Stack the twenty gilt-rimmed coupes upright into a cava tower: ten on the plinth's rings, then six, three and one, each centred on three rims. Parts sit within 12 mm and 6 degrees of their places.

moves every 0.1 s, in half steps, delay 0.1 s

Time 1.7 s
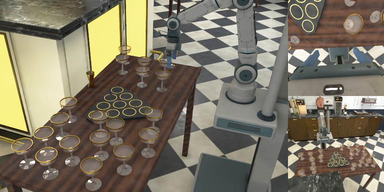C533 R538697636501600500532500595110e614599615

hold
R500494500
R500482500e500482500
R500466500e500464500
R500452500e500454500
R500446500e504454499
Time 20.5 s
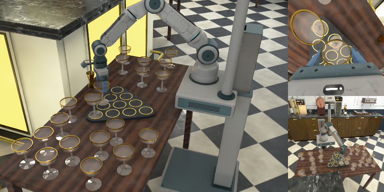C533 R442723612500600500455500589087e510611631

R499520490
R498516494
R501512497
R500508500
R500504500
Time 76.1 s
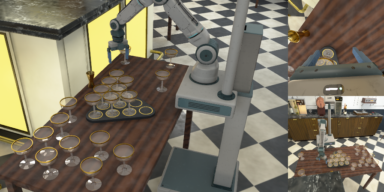C533 R461716684500600500584500554105e521603646

R507504612501474502500
R507504610501474502500
R507506610502474499500
R509506609502474499500
R509508609500474500500
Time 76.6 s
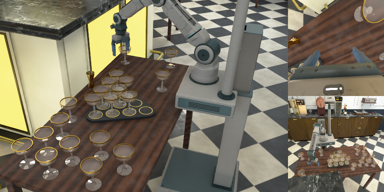C533 R463717717500600500567500574105e520613668

R507508612501474502500
R507510612501474502500
R507512610500474500500
R507514599502480499500
R506516589502488499500
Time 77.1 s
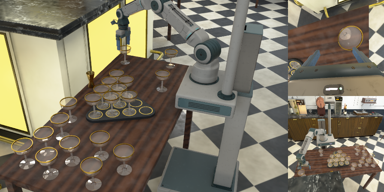C533 R465720746500600500548500588105e521630686

R503512564
R502510542
R500504519501500502500
hold
hold
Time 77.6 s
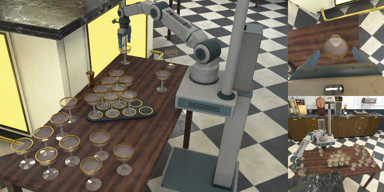C533 R466722756500600500546500589105e522640692

hold
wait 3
R499502498
hold
hold
hold
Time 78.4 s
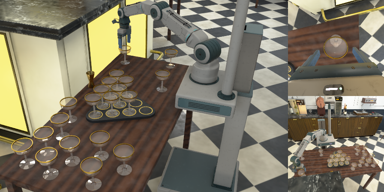C533 R465722756500600500546500589105e521640692

R502510499
R501524497
R501538497
R500540500
R500534500
R500524500
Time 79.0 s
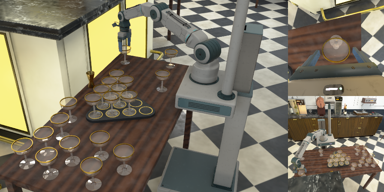C533 R466730755500600500546500589105e521643693

R500512500
hold
hold
R500498500500500500478
hold
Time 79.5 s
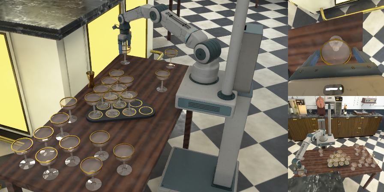C533 R466732755500600500546500589100e521644693

hold
hold
R500494500
R500484500
R505474490
R512470473
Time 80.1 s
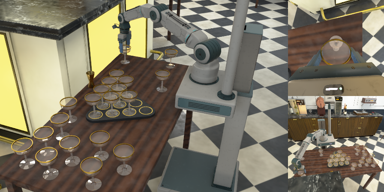C533 R466731755500600500546500589085e521644693

R522472448500498500500
R530476424500494500500
R539482406500490500500
R541486399500488500500
R543488398500486500500
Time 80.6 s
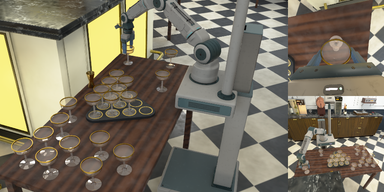C533 R474725735499600500541500591085e526619681

R543490398499484498500
R542490396499484498500
R540492397499484498500
R540492397499484498500
R540492397498482501500
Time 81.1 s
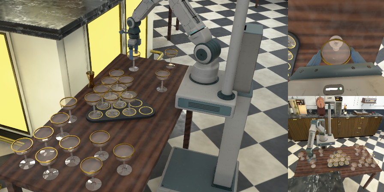C533 R484723710500600501528500596085e532605669

R538492396498484501500
R538494396499484498500
R538494396499484498500
R536494396500484500500
R535496394500484500500
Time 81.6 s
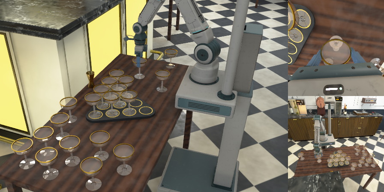C533 R494721682500600500513500599085e539593656

R533496393499484498500
R528496393499484498500
R522496393498484501500
R517498390498484501500
R509500391499484498500
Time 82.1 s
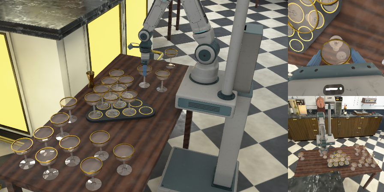C533 R502721654499600500498500600085e545587642

R495500389500484500500
R483502391500486500500
R472504402500488500500
R460508416
R461508437497498499500
